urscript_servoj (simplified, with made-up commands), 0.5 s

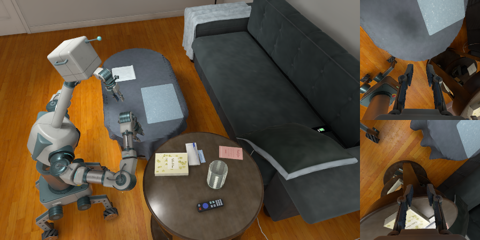R joints 127 38 -68 112 92 -103 -57, 561 -128 339, 24 9 -97, 73 64 25, 33. L joints 128 64 -71 123 97 -97 -65, 520 257 316, 24 -9 -97, 79 -56 25, 32. Torso joints 27. Base. Camera 445 -1044 1521, 25 61 -75, 93 -37 1
right: servoj([2.2135, 0.6711, -1.1894, 1.9509, 1.5990, -1.7949, -1.0029])
right: rq_move(167)
left: servoj([2.2289, 1.1176, -1.2449, 2.1499, 1.6856, -1.6980, -1.1350])
left: rq_move(170)
set_torso([0.027])
set_base([0.000, 0.000, 0.0000])

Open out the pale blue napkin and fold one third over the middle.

set_base([0.005, 0.123, -0.0142])
